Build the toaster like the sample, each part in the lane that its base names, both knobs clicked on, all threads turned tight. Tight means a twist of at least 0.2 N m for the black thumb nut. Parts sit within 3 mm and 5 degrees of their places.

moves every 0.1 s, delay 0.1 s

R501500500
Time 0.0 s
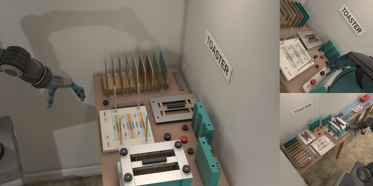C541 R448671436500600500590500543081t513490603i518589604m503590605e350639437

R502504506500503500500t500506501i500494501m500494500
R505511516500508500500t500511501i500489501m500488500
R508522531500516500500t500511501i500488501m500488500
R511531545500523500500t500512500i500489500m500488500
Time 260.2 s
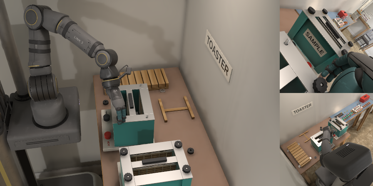C541 R487711461499600501553501415033t513517604i517562605m503562605e405645519

R501501499499431500500
R501501498500432500500
R501501498500432500500
R501501498500430500500
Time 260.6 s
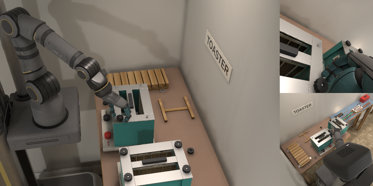C541 R486711461499600501598501479033t513517604i517562605m503562605e395640498

R501500498500427499500
R501500499500425499500
R501499499500424498500
R501499499500424499500
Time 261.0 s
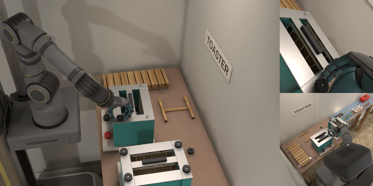C541 R486712461499600500580501560033t513517604i517562605m503562605e409638487

R501499499500424499500
R501500499501424500500e566515485
R500502500501424500500
R500502500502437501500
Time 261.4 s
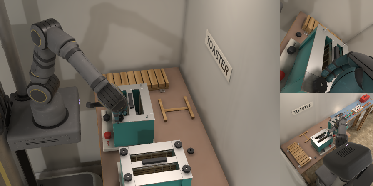C541 R487711460500600499504501600033t513517604i517562605m503562605e432642483

R500502500501461501500
hold
R500500500500496500500
hold
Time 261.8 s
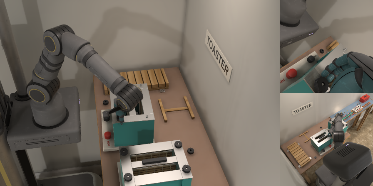C541 R487712460499600500470500595033t513517604i517562605m503562605e438645482

hold
R500499500500501500500t500503500i500498500m500498500
R500499500500503499500t500505500i500496500m500496500
Rt500505500i500496500m500496500
R501500500500504500500t500504500i500496500m500496500
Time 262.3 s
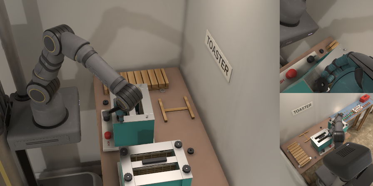C541 R487712461500600500472500596026t513520604i517559605m503559605e437645482

R501500500500504500500t500504500i500496500m500496500
R501500500500505500500t500499500i500496500m500496500
R500500500500510500500t500503499i500499500m501500500
R500500500500517500500t501510497i500495498m500499499
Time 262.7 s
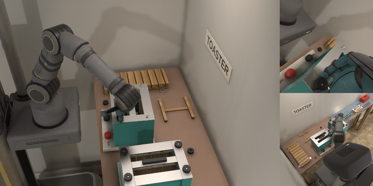C541 R487712461500600500477500597022t513521604i518556605m503555605e437644482

R500500500500535500500t501518495i500491497m500497498
R501500500500553500500t502518495i500490497m500495498
R501499500500565500500t502515496i499491498
R501499501500570500500t502511497i499493498m500497499
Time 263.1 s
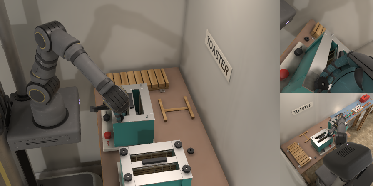C541 R487712460500600500529500596019t512524604i518556605m503555604e427641484

R501499501500571500500
R501500500500571500500t502512497i499492498
R501500500500571500500t502514496i499491498
R501500500500571499500t503516495i499490497m501496499
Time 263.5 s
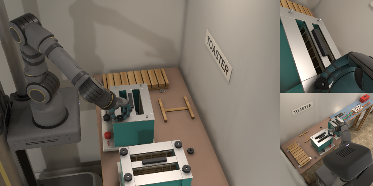C541 R486712461499600500590501544019t512524604i518556605m503555604e405639488

R501499500500570499500t503517495
R501499499500568499500i500489497m501495499
R502499499500566499500
R502499499499565499500e518508559
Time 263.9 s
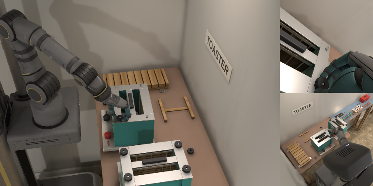C541 R486712461499600500594501466018t512525604i518556605m504555605e395641501

R502500499499552499500
R502501499500532499500
R501500499
R501500499501504500500t503515495i498491497m500496498
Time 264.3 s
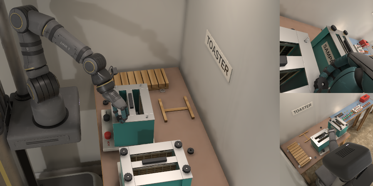C541 R487712461501600500569499428018t513524604i519555605m504555605e400643514

Rt503517494i498489496
Rm500496498
hold
Rt502512497i500493498m500497499
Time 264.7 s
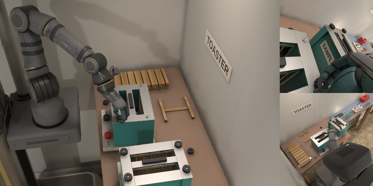C541 R487712461500600500569500427018t513524604i517555605m503554604e401643514

R501500499501498500500t500504500i500498500m500499500
R501499499501496500500t500499500i500501500m500501500
R501499500500492500500t500499500i500501500m500502500
R501499500500485500500t500499500i500502500m500502500
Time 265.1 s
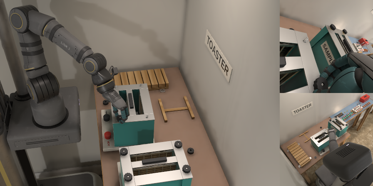C541 R487712461500600500571500430022t513522605i518557605m503555605e400643513

R501499500500468500500t500498500i500502500m500503500
R501499500501450500500t500495500i500505500m500505500
R500499499500438500500m500505500
R500501499500433500500i500503500
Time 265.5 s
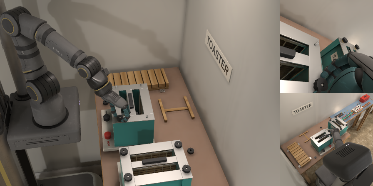C541 R487711461500600501596500471030t513518605i518561605m503560605e395641500

R501502498499431500500
R501502498499432499500
R502501498499449499500
R501500499500471499500
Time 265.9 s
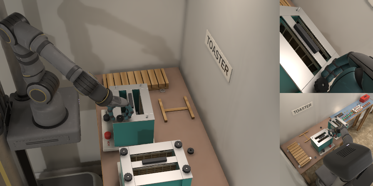C541 R487712461500600500590500544033t513517605i518562605m503562605e403639487

hold
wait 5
R501501500
hold
hold
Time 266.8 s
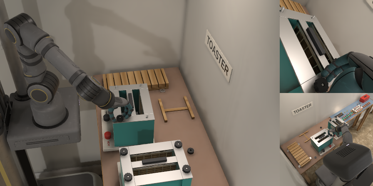C541 R487712461500600500585500552033t513517605i518562605m503562605e406638486

hold
R501500500500502500500t500504500i500498500m500499500
R501500499499503500500t500506500i500495500m500496500
R501500499499504500500
Rt499505500i500495500m500496501
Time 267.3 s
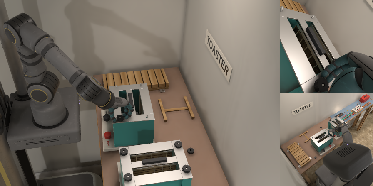C541 R487712461500600500586500551026t513520605i518559605m503560605e405638487

R500499500500503500500t499504500i500495500m500496500
R501499500500505500500t499500500i500498500m500498500
R501500500500510500500t501507498i500496499m500499499
R501500500500518500500t502514495i499491497m500498498
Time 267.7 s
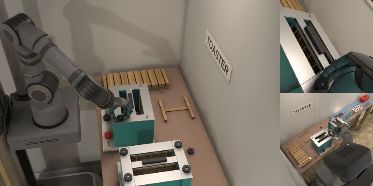C541 R487712461500600500589500546022t512522605i518557606m503556605e404639487

R500500500500534500500t502520493i499488496m500496498e477504515
R500500500500550500500t503518494
R501499500500561500500t502512497i500491498m500498500
R501499500500565499500t503514496i499490497m500497499
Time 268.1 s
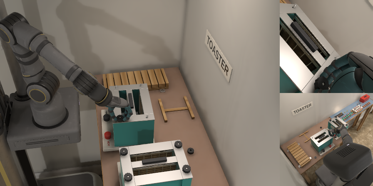C541 R486712461499600500600501507019t512525604i518556605m503555604e395640494

R501499500500566499500t504515495i499488496m500496499
R502499500500565499500t504513496i499489497
R502500500500549499500t503515495i499488496
Rt503512497i499490497m501497499
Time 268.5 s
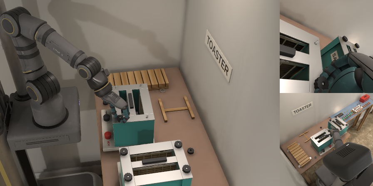C541 R486712461500600500578500437019t512524604i518556605m503555604e399642511

R501500499
R501499499500502500500i500491498
Rt504514496
Rt504516495i499490497m500497499
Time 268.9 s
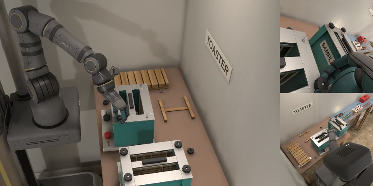C541 R487712461500600500567500426019t512524604i518555605m504555604e400643513

Rt504514496
Ri499491497m500498499
Rt504516495i500490497m500497499
Rt504518494i500489496
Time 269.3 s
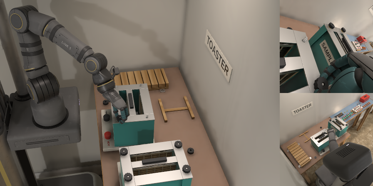C541 R487712461500600500567500426019t512524604i518555605m503555604e400643513

R501498499t505519494i499488496m500496499
Rt504513496i499491497m500498499
hold
Rt504515496i499490497
Rt504517495i499489497m500497499
Rt505519494i499488496m500496499
R501499500500502500500t505524490i499484494m500494498
R501499499500506500500t505526490i499483494
R501499500500512500500i499482494m500493498e510503511
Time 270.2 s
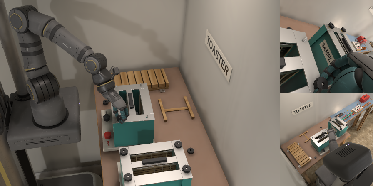C541 R487712461500600500567500425018t513524604i518555605m503554604e400643513

R502499500500521500500t505526490
R502499500500528500500
R501499499500532500500t506524491i499483494m501495498
R501499499500528500500t507526489i499482493m501494497
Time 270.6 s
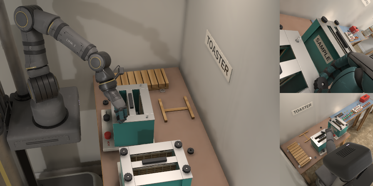C541 R487712461500600500547500412017t512524604i518555605m503554605e406644518

R501499499500518500500
hold
hold
hold
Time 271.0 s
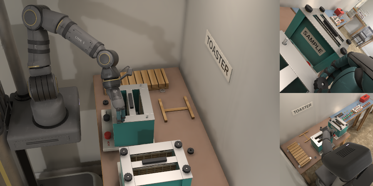C541 R487712461500600500528500404017t512524604i517555605m503554604e409645520

R501499499500504500500
R501499499500509500500
R501499499500518500500
R501499500500525500500
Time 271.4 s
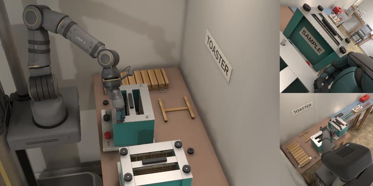C541 R487712461500600500522499402017t512524604i517555605m503554604e411645521

R501499500500530500500
R501499500500531500500e528506504
R501499499500523500500
hold
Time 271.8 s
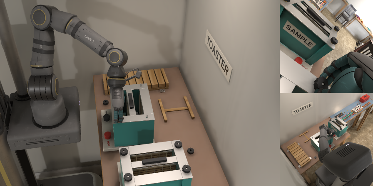C541 R487712461500600499489499401017t511525604i518555605m503554604e420647522

hold
hold
hold
Rt510526489
hold
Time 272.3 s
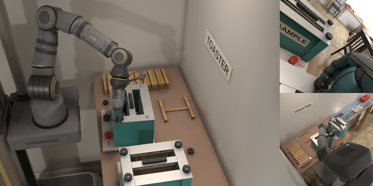C541 R487712461500600499483499401017t510525604i518555605m503554604e421647522

R500498499
hold
hold
R500499499501504500500
R500499499501509500500
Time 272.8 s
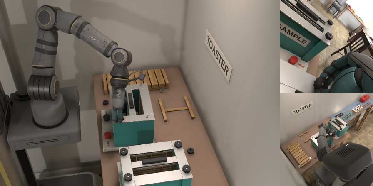C541 R487712461500600499483499401018t511525604i518555605m503554604e421647522

R500499499500517500500
R500498499500523500500
R500498499500527500500
R500499499500526500500
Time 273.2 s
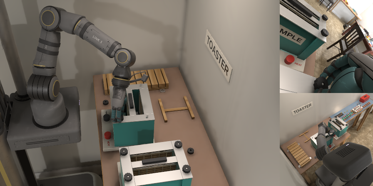C541 R487712461501600500465500406018t513525604i518555605m503554604e427649523

R499499500500519501500
hold
hold
hold
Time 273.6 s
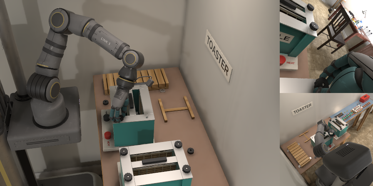C541 R487712461500600499447499415017t514525604i518555605m503555604e432651523

hold
R498498500t504513496i499491497m500496499
Rt500499500i500499500m500499500
R498497500500501500500i500501500m500501500
R499495500t500499500i500502500m500502500
R500486500t501499500i500502500m500503500
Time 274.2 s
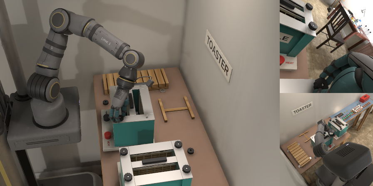C541 R487711461500600499446499416021t514522605i518556606m503555605e432651523

R500477500t500499500i500502500m500503500
R500471500t500492500i500507500m500508500
R500472500t499493500i500506500m500506500
R500480499
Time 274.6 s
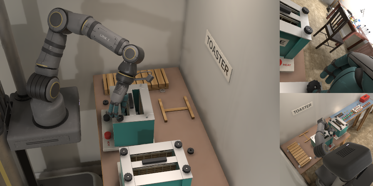C541 R487704461500600499446500416030t514519605i518561606m503561605e430649522

hold
hold
hold
R501500500
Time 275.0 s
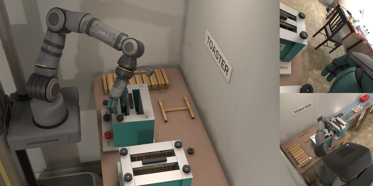C541 R487700461500600499446499416036t513515605i518564606m503564605e430649522

hold
R501499500501499499500
R504496500502497498500
R509491501504492495500
R517483502505485492500
R523476503508478488500
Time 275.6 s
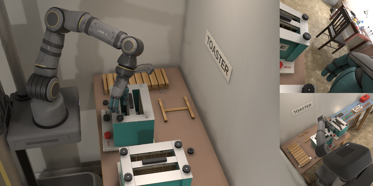C541 R489698462504600503453505412036t513515605i518564606m503564605e427647520

R529469503509471485500
R533465501511466482500
R537463497510462481500e475483460
R540466491510460480500e479484451
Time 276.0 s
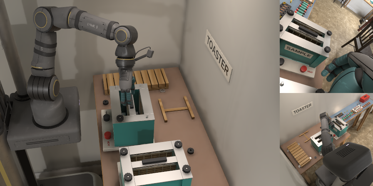C541 R500687463519596520490522403036t513515605i518564606m503564605e419642510

R543473485508459480500e487488443
R548486480506459481500e498493439
R553503476502460484500e511500438
R557522475499462487500e525507441
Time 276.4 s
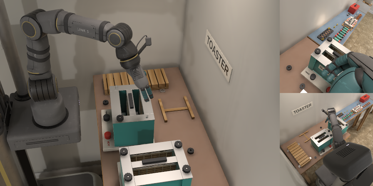C541 R515680459524589539541527413036t513515605i518564606m503564605e418639490

R560541477494465490500e537513448
R561558482490467493500e546519458
R559571488486469496500e552524469
R555580495482471499500e555529481
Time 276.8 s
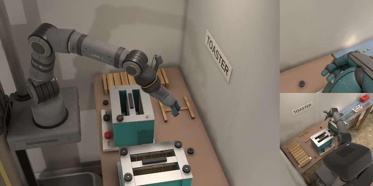C541 R535696453516591539574515435036t513515605i518564606m503564605e433644474

R548583501479473502500e555531492
R540580506477475503500e551531502
R532571509477476503500e544528508
R525560509479479503500e537525512
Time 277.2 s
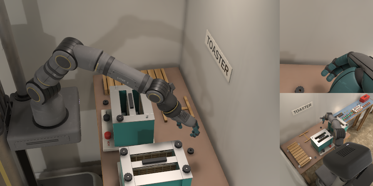C541 R550724454504598519591504458036t513515605i518564606m503564605e450655474

R519548509482482503500e529521513
R513535507486487502500e521517511
R508522505491492501500e512511508
R504510502495496500500
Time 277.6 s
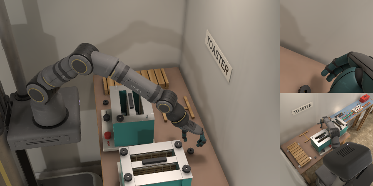C541 R555738456500600502597500475036t513515605i518564606m503564605e458661478

hold
R500500500
hold
hold
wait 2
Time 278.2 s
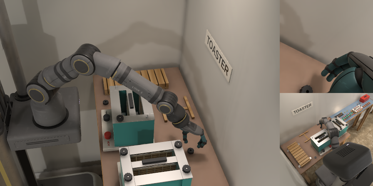C541 R555738456500600500597500476036t513515605i518564606m503564605e459661478

hold
R500500501
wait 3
R499513500
R498525501500500501500
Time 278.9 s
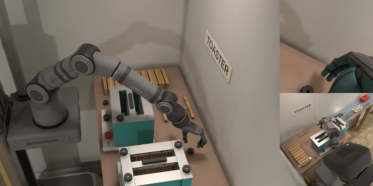C541 R555739456501600500597499476036t513515605i518564606m503564605e459662478

R498532501
R499529501
R499520500
hold
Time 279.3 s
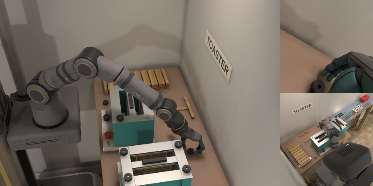C541 R554749457499600500597501476036t513515605i518564606m503564605e462665478

hold
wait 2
R500500500t500506500i500494500m501495501
R500501500t500512500i500488500m501490501
Rt500509500i500491500
